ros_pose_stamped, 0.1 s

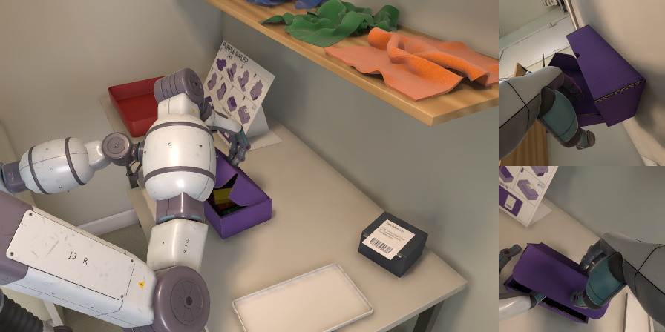R 586 109 183, -7 0 -100, 100 7 -7, 50, tips 21 23 153, 29 93 154, 6 93 155. L 594 228 115, 97 15 -16, -16 99 -2, 75, tips 22 -10 153, 30 -105 154, 6 -106 154. Base. Camera 264 -706 779, 36 73 -58, 89 -45 -1
right_pose: {position: {x: 0.5860, y: 0.1093, z: 0.1833}, orientation: {x: -0.683, y: -0.729, z: 0.025, w: 0.027}}
right_gripper: {position: 0.0501}
right_thumb: {thumb_x: 0.0214, thumb_y: 0.0226, thumb_z: 0.1535}
right_index: {index_x: 0.0294, index_y: 0.0932, index_z: 0.1545}
right_middle: {middle_x: 0.0062, middle_y: 0.0931, middle_z: 0.1548}
left_pose: {position: {x: 0.5937, y: 0.2275, z: 0.1150}, orientation: {x: -0.068, y: 0.760, z: 0.044, w: 0.645}}
left_gripper: {position: 0.0751}
left_thumb: {thumb_x: 0.0217, thumb_y: -0.0099, thumb_z: 0.1530}
left_index: {index_x: 0.0296, index_y: -0.1052, index_z: 0.1544}
left_middle: {middle_x: 0.0056, middle_y: -0.1057, middle_z: 0.1544}
base: {forward: 0.0000, left: 0.0000, turn_left: 0.000}

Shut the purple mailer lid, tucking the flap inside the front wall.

right_pose: {position: {x: 0.5856, y: 0.1099, z: 0.1816}, orientation: {x: -0.683, y: -0.730, z: 0.026, w: 0.029}}
right_gripper: {position: 0.0470}
right_thumb: {thumb_x: 0.0205, thumb_y: 0.0247, thumb_z: 0.1538}
right_index: {index_x: 0.0295, index_y: 0.0931, index_z: 0.1538}
right_middle: {middle_x: 0.0062, middle_y: 0.0911, middle_z: 0.1544}
left_pose: {position: {x: 0.5780, y: 0.2276, z: 0.1180}, orientation: {x: -0.068, y: 0.761, z: 0.043, w: 0.644}}
left_gripper: {position: 0.0738}
left_thumb: {thumb_x: 0.0216, thumb_y: -0.0099, thumb_z: 0.1530}
left_index: {index_x: 0.0296, index_y: -0.1054, index_z: 0.1543}
left_middle: {middle_x: 0.0055, middle_y: -0.1043, middle_z: 0.1545}
